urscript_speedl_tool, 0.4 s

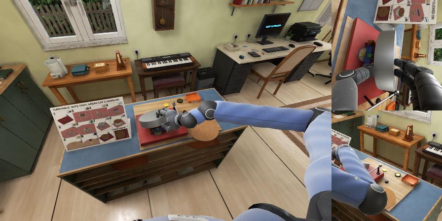R -27 641 538, -51 66 56, -27 -74 62, 37, tips 0 -31 176, 15 27 179, -15 30 180. Base. Head -7 46. Camera 1681, 0 72 69, 100 0 0

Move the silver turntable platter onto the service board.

speedl(in_tool([-0.028, 0.059, 0.061, 0.05, -0.01, 0.03]), a=5)
rq_move(220)
set_thumb([0.000, 0.000, 0.000])
set_index([0.000, 0.002, 0.001])
set_middle([0.000, 0.000, 0.000])
set_base([0.000, 0.000, 0.000])
set_head([0.00, 0.00])
